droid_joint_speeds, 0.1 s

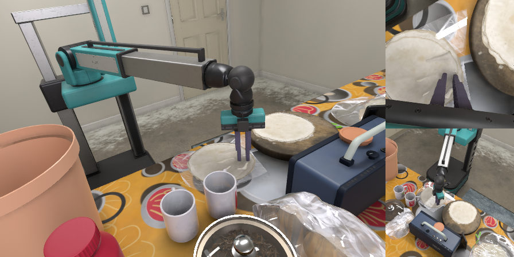R joints -25 87 351 0 -87 -120, 841 367 766, 1 1 -100, 58 82 1, 16. Torso joints 552. Camera 1330 -21 1246, -79 35 -50, 47 87 -12

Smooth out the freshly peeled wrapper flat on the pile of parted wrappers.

[0.00, -0.03, 0.005, 0.00, 0.02, 0.00, 0.88, -0.002]
